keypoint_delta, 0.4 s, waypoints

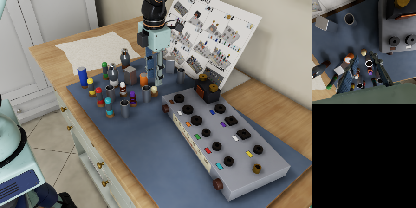R -6 500 717, 0 100 0, 54 0 -84, 41. Base. Camera 600, 0 66 75, 100 0 0

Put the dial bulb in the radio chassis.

R499545500500501501500501501 B500500500
